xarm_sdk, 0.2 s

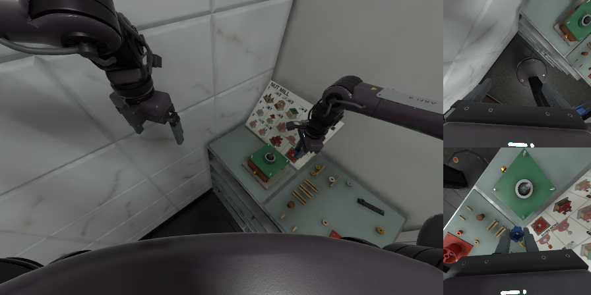R 466 -340 214, 0 0 -100, 100 -10 0, 27. L 394 147 441, 0 0 -100, -34 -94 0, 110. Base. Camera 128 -5 747, 57 -2 -82, -4 -100 0
right.set_servo_cartesian([465.5, -340.3, 214.2, -179.9, -0.1, 84.3])
right.set_gripper_position(208)
left.set_servo_cartesian([393.7, 147.3, 441.1, -179.9, 0.3, -19.9])
left.set_gripper_position(850)
base.move(0.0, 0.0, 0.0)

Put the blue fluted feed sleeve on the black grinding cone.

right.set_servo_cartesian([485.0, -295.8, 241.2, -179.8, -0.2, 81.3])
right.set_gripper_position(0)
left.set_servo_cartesian([393.9, 147.8, 440.4, -180.0, 0.2, -19.9])
base.move(0.1, 0.0, 0.0)
